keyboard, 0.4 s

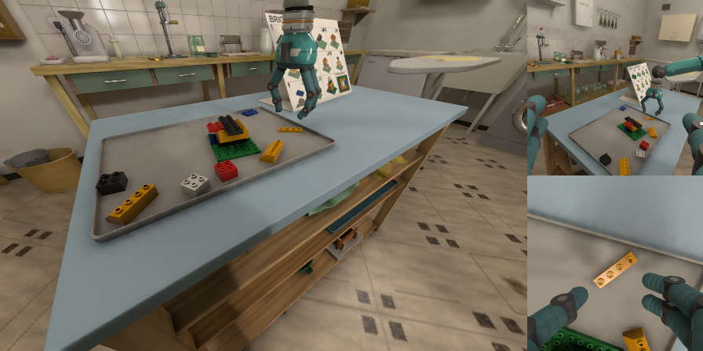R 67 137 445, 1 100 1, 79 -1 -61, 52, tips 0 -35 146, 12 34 147, -12 34 146. L -319 -153 -21, 29 7 95, 96 -4 -29, 126, tips 0 75 145, 12 -74 147, -12 -74 147. Base. Head -46 38. Camera 983, 0 61 79, 100 0 0

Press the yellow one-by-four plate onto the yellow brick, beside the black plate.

R> r1 s1 q18
